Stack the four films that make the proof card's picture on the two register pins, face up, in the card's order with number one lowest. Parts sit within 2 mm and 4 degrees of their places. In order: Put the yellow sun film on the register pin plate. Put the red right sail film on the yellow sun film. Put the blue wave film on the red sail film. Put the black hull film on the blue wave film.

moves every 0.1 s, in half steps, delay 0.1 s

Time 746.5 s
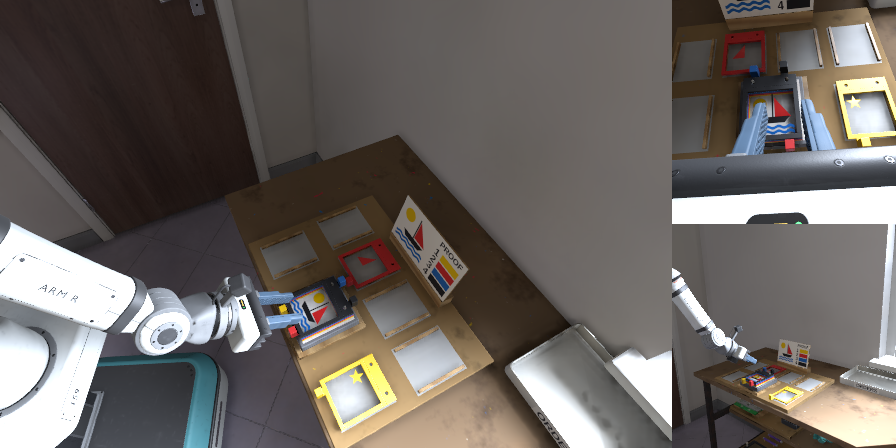C554 R484655316570562535545500411033e389542294

done
